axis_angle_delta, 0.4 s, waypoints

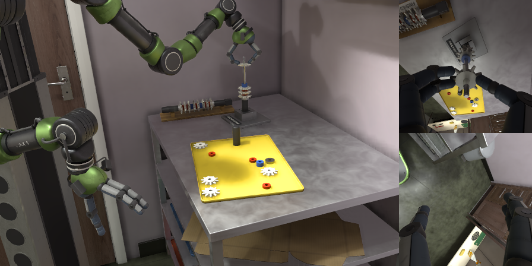R 304 -238 904, 57 -6 -82, 82 -7 57, 126, tips 0 -75 146, 12 74 147, -12 74 147. L 487 656 1041, 0 -10 -99, 100 4 0, 32, tips 0 25 129, 12 -25 131, -12 -23 131. Base. Camera 699 -939 1435, -24 89 -39, 97 22 -7

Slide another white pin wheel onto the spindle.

right position: 0.0 0.0 0.0; index: 0.0 0.0 0.0; middle: 0.0 0.0 0.0
left position: -0.1 -0.2 -4.9; rotation: -1.00 -0.05 0.00 15.5; gripper: 1.6; thumb: 0.0 -0.6 -0.2; index: 0.0 0.6 -0.2; middle: 0.0 0.4 -0.1
base: 0.0 0.0 0.0
